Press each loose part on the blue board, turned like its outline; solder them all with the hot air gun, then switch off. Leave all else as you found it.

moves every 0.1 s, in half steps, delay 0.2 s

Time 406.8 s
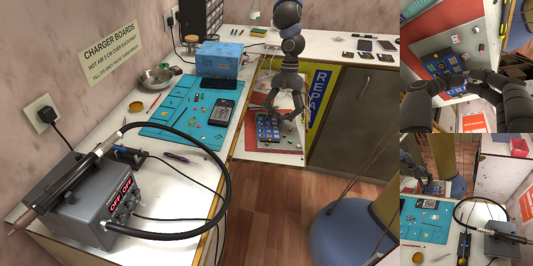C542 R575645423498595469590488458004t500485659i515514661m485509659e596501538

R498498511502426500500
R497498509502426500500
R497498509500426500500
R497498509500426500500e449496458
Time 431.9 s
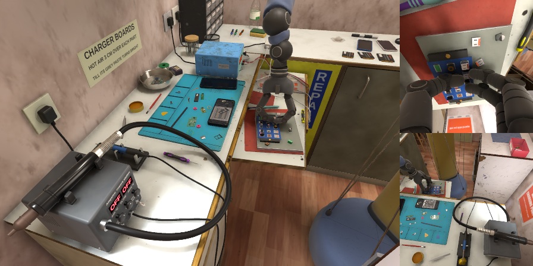C542 R570650424502595468595489471003t500485659i515514661m485508658e593503536

hold
hold
R504500499t500503499i500496498
R504498499t500501500i500499500
R504496499t500498500i500502500m500502500
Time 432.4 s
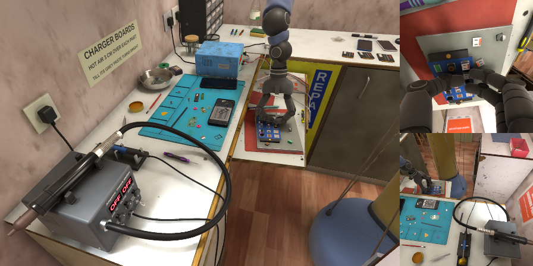C542 R570651424502595469595489471003t500485659i515514661m485507659e592503535

R504492499t500497500i500503500m500503500
R504484499t500495500i500504500m500505500
R506476501500496500500t500498500m500507501
R518476509504478501500i500501499e503484506
R531480519507460503500m500504501e500484502
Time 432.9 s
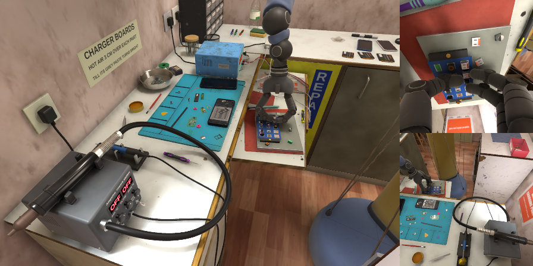C542 R570649424502595469595488471008t500482659i515516661m485510659e593502536

R543486526509446503500i500499499
R552492532509438505500
R554498534509434505500
R552502534509436505500
